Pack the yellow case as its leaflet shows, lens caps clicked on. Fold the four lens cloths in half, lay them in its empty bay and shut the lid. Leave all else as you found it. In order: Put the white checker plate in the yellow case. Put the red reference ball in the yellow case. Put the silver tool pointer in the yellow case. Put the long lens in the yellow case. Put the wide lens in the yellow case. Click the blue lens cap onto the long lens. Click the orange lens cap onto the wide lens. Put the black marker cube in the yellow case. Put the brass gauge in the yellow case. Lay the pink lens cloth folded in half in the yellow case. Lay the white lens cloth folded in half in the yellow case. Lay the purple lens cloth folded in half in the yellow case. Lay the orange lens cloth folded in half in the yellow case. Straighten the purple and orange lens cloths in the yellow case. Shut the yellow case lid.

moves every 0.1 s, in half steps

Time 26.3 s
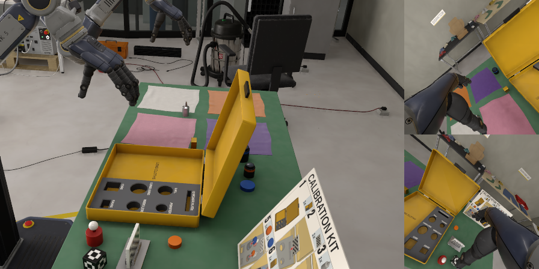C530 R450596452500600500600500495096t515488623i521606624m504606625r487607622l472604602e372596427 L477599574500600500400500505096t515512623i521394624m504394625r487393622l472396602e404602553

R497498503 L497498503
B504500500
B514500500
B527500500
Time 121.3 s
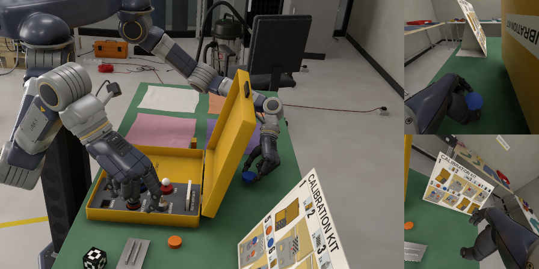C530 R472621395500600500592500461062t515508625i523585625m506585625r490540566l478539560e404628427 L547683507448582478461500592027t515483624i515426625m506455563r490458557l478458551e505638592

L518470589e501490551
L514476596e496496554
L508478596
L497478596
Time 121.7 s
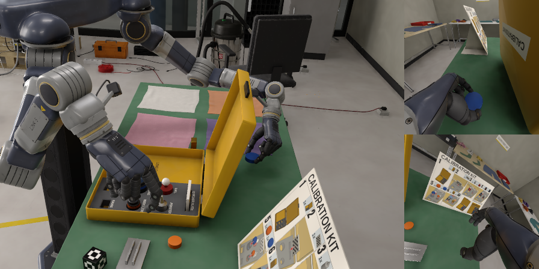C530 R472621395500600500592500461062t515508625i523585625m506585625r490540566l478539560e404628427 L550678527448582478461500592027t515483624i515426625m506455563r490458556l478458551e504637605

L486478597
L473478596
L463478592
L460476589e459510555
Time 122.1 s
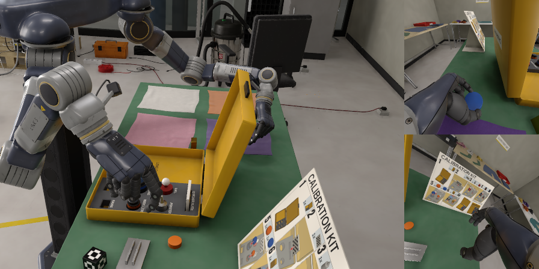C530 R472621395500600500592500461062t515508625i523585625m506585625r490540566l478539560e404628427 L547674545448582477461501592027t515483624i515426625m506455563r490458556l478458551e496641618

L456478585e458508554
L441478571501500501500
L424478552501498501500
L413480522500496500500
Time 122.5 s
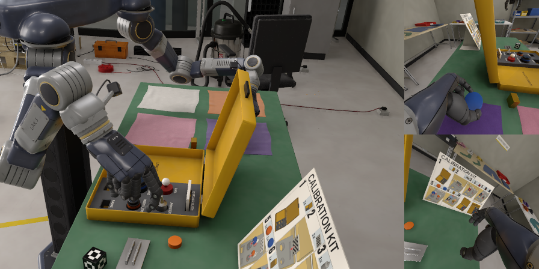C530 R472621395500600500592500461062t515508625i523585625m506585625r490540566l478539560e404628427 L533668564448582477460500592027t515483624i515426625m506455563r490458556l478458551e482646628

L405484496499494501500
L402486482500494503500e425542492
L402486479501494501500e425538484
L403486477501494501500e421540470
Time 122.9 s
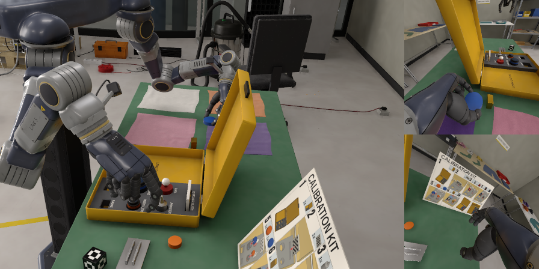C530 R472621395500600500592500461062t515508625i523585625m506585625r490540566l478539560e404628427 L515665562449582475456500590027t515483624i515426625m506455563r490458556l478458551e464656626

L404488473499492501500e421540453
L410490462499492501500
L419492451500494503500
L442496454501496501500
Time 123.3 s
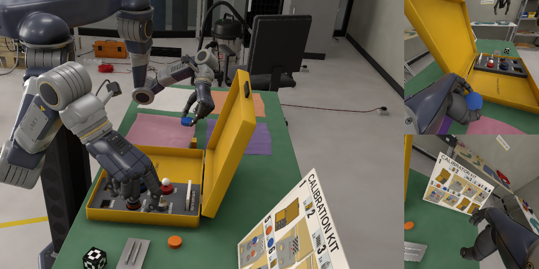C530 R471621395500600500592500461062t515508625i523585625m506585625r490540566l478539560e404628427 L493663553450582471450500586027t515483624i515426625m506455563r490458556l478458551e447665612

L465498461500498500500
L475500465500498500500e478506465
L479500467500498500500e493490537
L475500457500496500500e514472601
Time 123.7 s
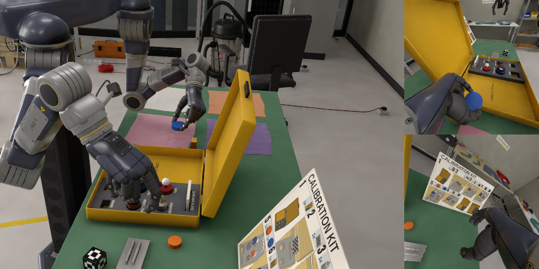C530 R472621395500600500592500461062t515508625i523585625m506585625r490540566l478539560e404628427 L487663544451582470448500585027t515483624i515426625m506455563r490458556l478458551e442666608

L461504436499494501500e527470594
L455504419497492500500e537480557
L454502412499492499500e549488524
L455502411499492499500e538504483
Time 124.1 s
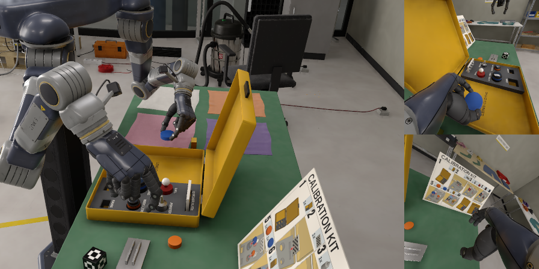C530 R472621395500600500592500461062t515508625i523585625m506585625r490540566l478539560e404628427 L478664527453582469444499583027t515483624i515426625m506455563r490458556l478458551e450661621

L455502411497492500500e513520446
L454502412497492500500e491526422
L455500414499492499500e475524413
L458504413500492500500
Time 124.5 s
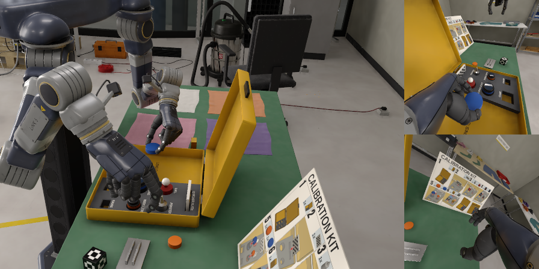C530 R472621395500600500592500461062t515508625i523585625m506585625r490540566l478539560e404628427 L469664510454582466440500580027t515483624i515426625m506455563r490458556l478458551e449666606

L458510413500492500500
L467520419
L481532433499498499500
L493536452
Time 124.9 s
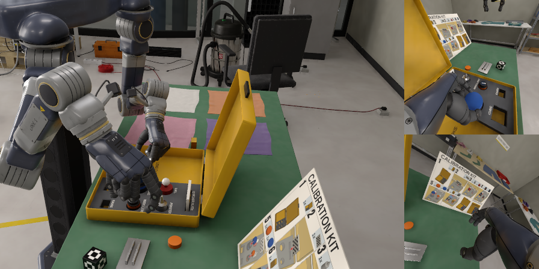C530 R471621395500600500592500461062t515508625i523585625m506585625r490540566l478539560e404628427 L461669489455582464437499577027t515483624i515426625m506455563r490458556l478458551e438668589

L498528470t502481496
L500516486
hold
hold
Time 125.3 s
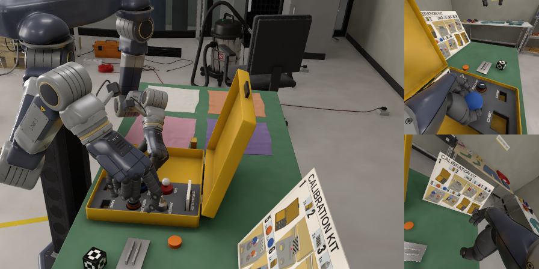C530 R472621395500600500592500461062t515508625i523585625m506585625r490540566l478539560e404628427 L461673485456582464437500577027t516483624i515426625m506455563r490458556l478458551e436667586

hold
L500500503
hold
L500500503
L502500504
L500504506
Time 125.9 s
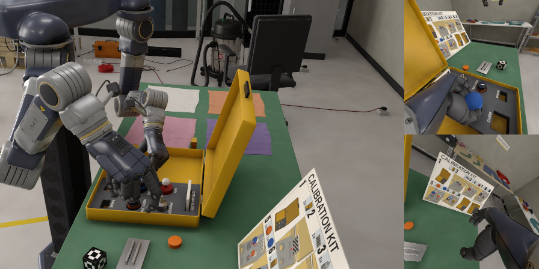C530 R472621395500600500592500461062t515508625i523585625m506585625r490540566l478539560e404628427 L461673485456582464437500577027t516483624i515426625m506455563r490458556l478458551e436667587

L502508507
L500510506
L500512506
L499512504
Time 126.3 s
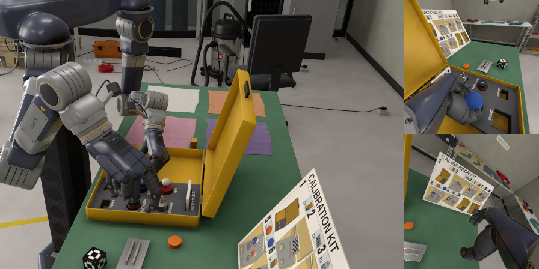C530 R472621395500600500592500461062t515508625i523585625m506585625r490540566l478539560e404628427 L461676485456582464437500577027t516483624i515426625m506455563r490458556l478458551e439668590

L499510501
L499508501
hold
hold
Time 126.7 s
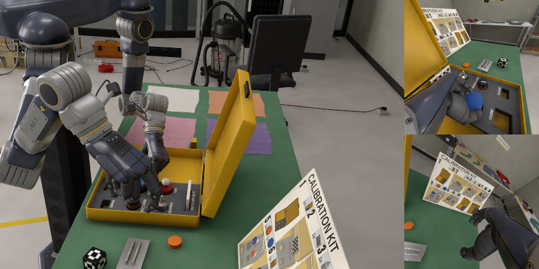C530 R471621395500600500592500461062t515508625i523585625m506585625r490540566l478539560e404628427 L461677485456582463437500577027t516483624i515426625m506455563r490458556l478458551e440668591

L500504503
L500506503t501474494i503526493
L499508504t501469491i503530490
L500508503t501467491i504531490
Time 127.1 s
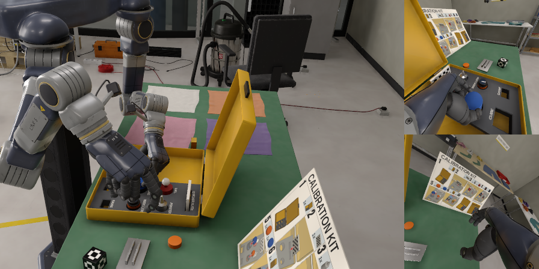C530 R471621395500600500592500461062t515508625i523585625m506585625r490540566l478539560e404628427 L461677485456582463437501577026t517482624i514427625m506455563r490458556l478458551e440668591

L500510503
L500510503r500499500
L500512503
L499512501
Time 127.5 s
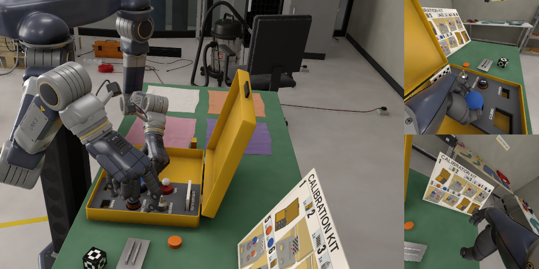C530 R471621395500600500592500461062t515508625i523585625m506585625r490540566l478539560e404628427 L461678485456582463436501577026t517483624i517427625m506455563r490457556l478458551e440668592

L499514501
hold
hold
L499516501
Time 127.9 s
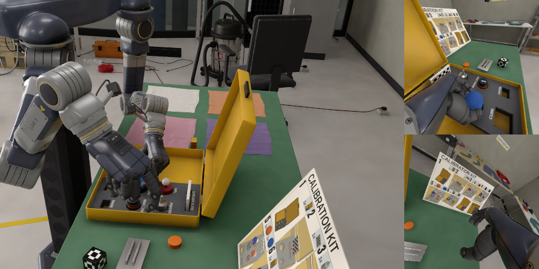C530 R471621395500600500592500461062t515508625i523585625m506585625r490540566l478539560e404628427 L461678485456582463436501577026t517483624i517427625m506455563r490457556l478458551e441668592

L499518501
L500518503
L500518503
hold
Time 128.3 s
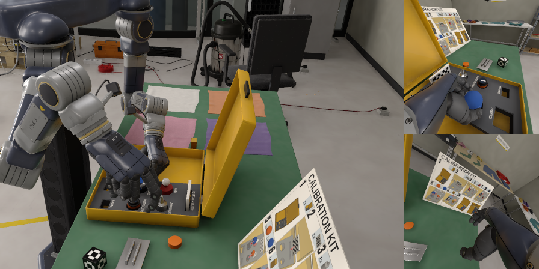C530 R471621395500600500592500461062t515508625i523585625m506585625r490540566l478539560e404628427 L461679485455581463436501577025t518482624i518428625m506455563r490457556l478458551e441668593

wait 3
L502510504
L502506504
L502502504
L502496504
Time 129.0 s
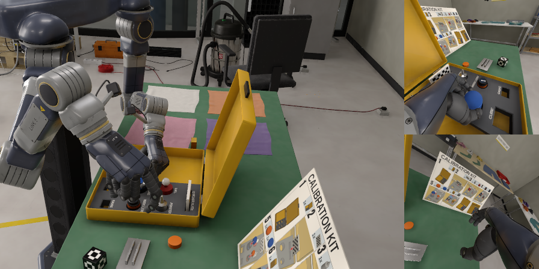C530 R471621395500600500592500461062t515508625i523585625m506585625r490540566l478539560e404628427 L461679485456582463437500577025t517482624i518428625m506455563r490457556l478458551e441668592

L502490504
L502486504
L499486504
L499488504
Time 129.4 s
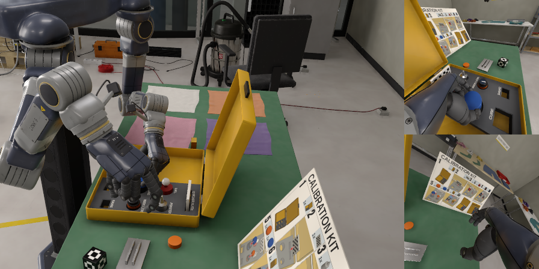C530 R472621395500600500592500461062t515508625i523585625m506585625r490540566l478539560e404628427 L461677485456582464436500577025t514482624i517428625m506455563r490457556l478458551e439668591

hold
L499496501e503500497
Lt505468491
hold
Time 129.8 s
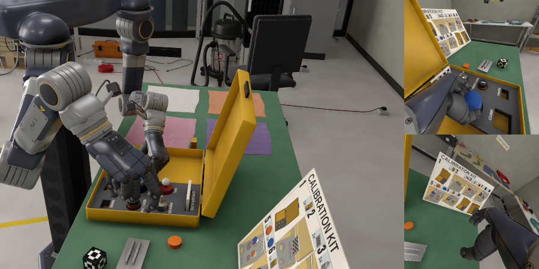C530 R472621395500600500592500461062t515508625i523585625m506585625r490540566l478539560e404628427 L461676485456582464436500577025t514482624i517428625m506455563r490457556l478458551e440668590

hold
L500500503
L500502503
L499506504
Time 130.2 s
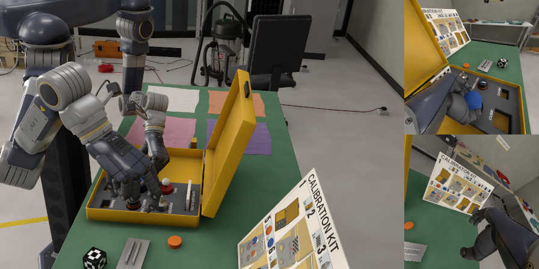C530 R472621395500600500592500461062t515508625i523585625m506585625r490540566l478539560e404628427 L461677485456582464437500577025t515482624i517428625m506455563r490457556l478458551e440668590

L499508504
L500508503
L499506501t505468491
L499506501
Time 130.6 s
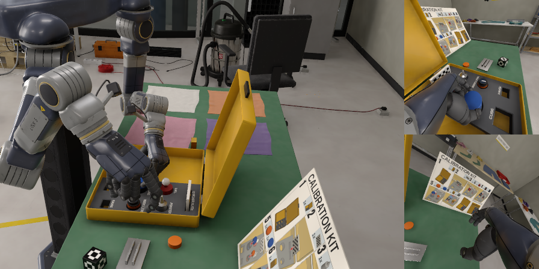C530 R472621395500600500592500461062t515508625i523585625m506585625r490540566l478539560e404628427 L461678485456582464437500577025t516482624i517428625m506455563r490457556l478458551e441668592

Lt503476494i501523494
Lt500492499i500508499
L500502506t498501500i500499500
Lt499502500i501499500
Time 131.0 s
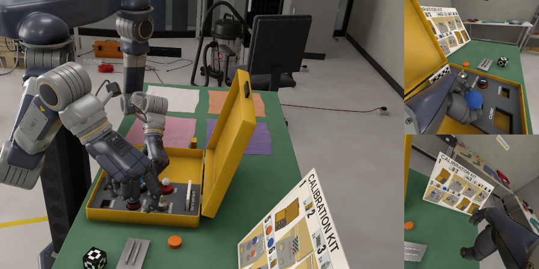C530 R471621395500600500592500461062t515508625i523585625m506585625r490540566l478539560e404628427 L461679485456582463437500577027t517483624i517426626m506455563r490457556l478458551e441668592

Lt498503500i500498500
Lt499504500i500497500
Lt499509500i499490500m500501505r500502503l500502504
Lt499506500i498491500m500502507r500501503l500501503
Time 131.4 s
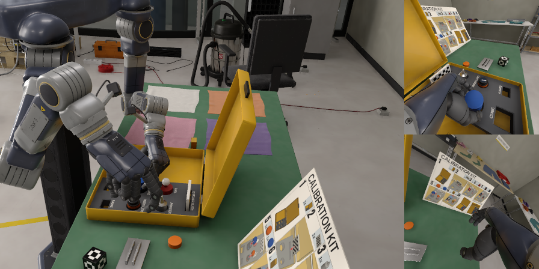C530 R472621395500600500592500461062t515508625i523585625m506585625r490540566l478539560e404628427 L461679486456582464436500577033t516487625i517423626m506455563r490457556l478458551e441668593

Lt499503500i498495500m500502507r500502506l501502506
Lm500500506r500500504l501501504
Lm500499504r500500504l501501504
Lm500499503r500500502l500500502
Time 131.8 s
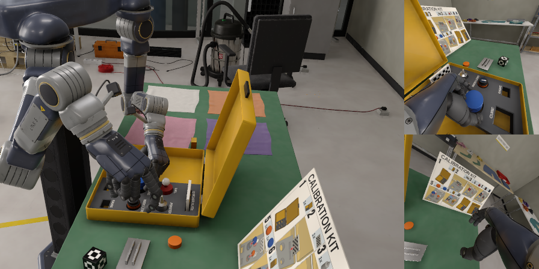C530 R472621395500600500592500461062t515508625i523585625m506585625r490540566l478539560e404628427 L461679486456582464437500577040t515492625i515416626m506457573r490459563l479461558e441668593

Lr500500502l500500502
hold
Lt500499500r500501501
L499498501r500501501
L500490503
L500478506t500501500i500498500
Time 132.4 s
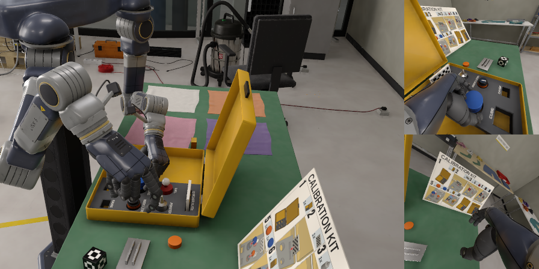C530 R472621395500600500592500461062t515508625i523585625m506585625r490540566l478539560e404628427 L461678486456582464437500577040t515491625i515416626m506456574r490460566l479461560e441668592

L500460508
L502446513t500502500
L512446528505498494500
L522454543511498488500
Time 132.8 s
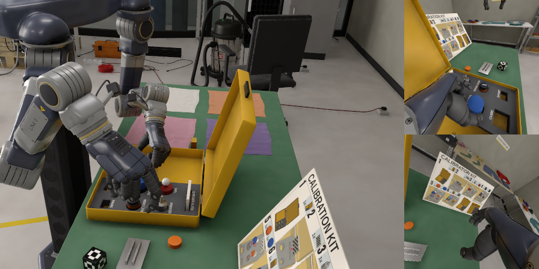C530 R471621395500600500592500461062t515508625i523585625m506585625r490540566l478539560e404628427 L463668489458583465436500577042t515492625i515414626m506456574r490460566l479461560e436667586

L531466554516498483500
L537478560519496477500e495498479
L540484565521496475500e501498487
L542486570522498477500e501498487
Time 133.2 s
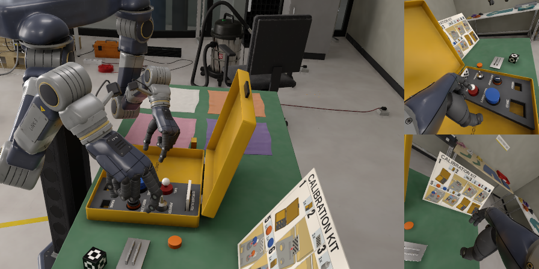C530 R471621395500600500592500461062t515508625i523585625m506585625r490540566l478539560e404628427 L470663499470592473434500575043t515493625i515414626m506456574r490460566l479461560e435667582

L537488563519498480500
L531490551516498483500
L522494538512498487500
L513496524508498491500
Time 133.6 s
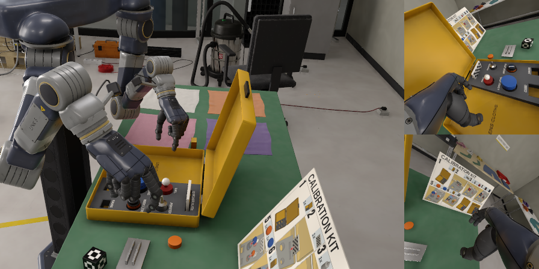C530 R472621395500600500592500461062t515508625i523585625m506585625r490540566l478539560e404628427 L479661513485598486432500574043t515493625i515414626m506456574r490460566l479461560e435667580

L505498513
L500500506501500499500
hold
hold
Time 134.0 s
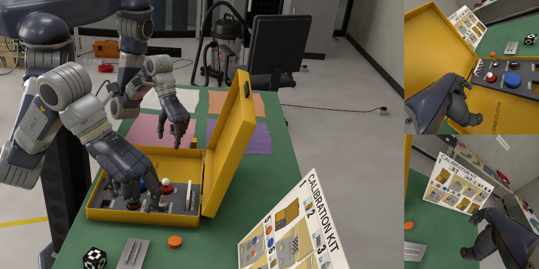C530 R472621395500600500592500461062t515508625i523585625m506585625r490540566l478539560e404628427 L480661514487598488432500573043t515493625i515414626m506456574r490460566l479461560e435667580

L499498501
L500498500 B499500501
L501500499500502500500 B498499502
L504500498 B497499504
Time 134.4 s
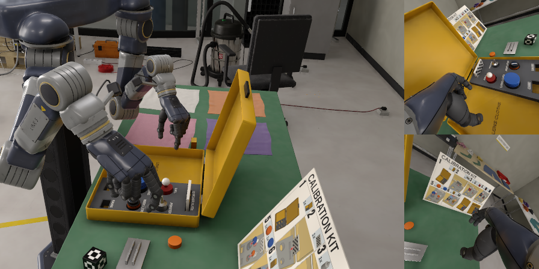C530 R472621395500600500592500462062t515508625i523585625m506585625r490540566l478539560e404628427 L480661514487598488433500574043t515493625i515414626m506456574r490460566l479461560e434666579

L507498496500502500500 B495498506
L508498494500502500500 B493498508
L510500493499504499500 B492497509
L511500491499504499500 B492497510
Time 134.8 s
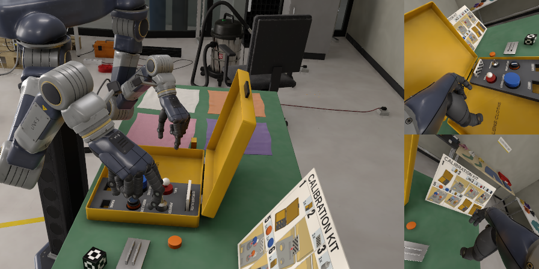C530 R472621397500600500593500464062t515508625i523585625m506585625r490540566l478539560e404628427 L480661514487598488432500574043t515493625i515414626m506456574r490460566l479461560e430665576

L514498488500504500500 B490496512
L517500485500506500500 B489496513
L517500485500506500500 B488496514
L517498485500506500500 B487496515
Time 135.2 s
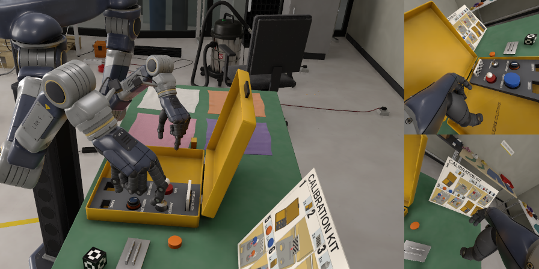C530 R473621400500600500595500468062t515508625i523585625m506585625r490540566l478539560e404628428 L480661514487598489432499574043t515493625i515414626m506456574r490460566l479461560e423663569

L519498485499506499500 B486495516
L521500484499506499500 B486495517
L521500481500508500500 B486495517
L522498482500508500500 B485494518
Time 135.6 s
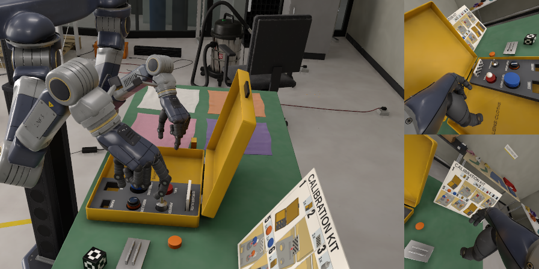C530 R474621404500600500596500473062t515508625i523585625m506585625r490540566l478539560e404628428 L480661514487598489433500574043t515493625i515414626m506456574r490460566l479461560e418660563

L522498482499506499500 B485494518
L521498481499506499500 B485495518
L521498481500508500500 B485495518
L522500482500508500500 B484494518
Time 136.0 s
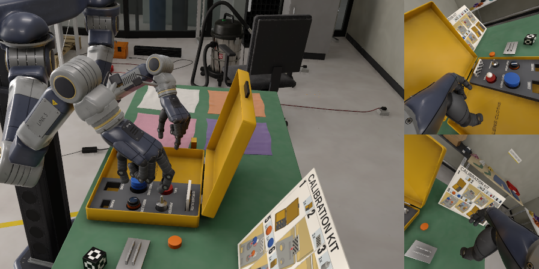C530 R475621408500600500598500478062t515508625i523585625m506585625r490540566l478539560e403628428 L480661514487598489433499574043t515493625i515414626m506456574r490460566l479461560e413657557

L522500482499506499500e507476463 B485494518
L519498482499506499500e500470456 B486495517
L519498482500506500500e502468458 B486495517
L519500485500506500500e505466460 B487495516
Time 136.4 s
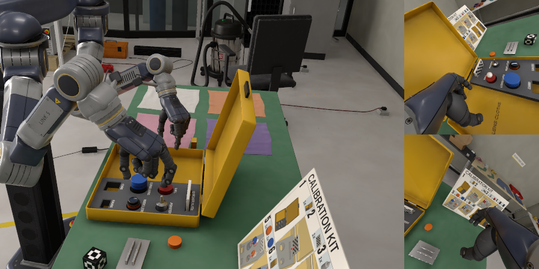C530 R476621412500600500599500483062t515508625i523585625m506585625r490540566l478539560e403628428 L480661514487598488432500574043t515493625i515414626m506456574r490460566l479461560e407651549

L517498485499506499500e503466462 B488496515
L515498487499504499500e502468466 B488496513
L514500488500504500500e505468469 B489496512
L511500488501504499500e505468472 B491497511
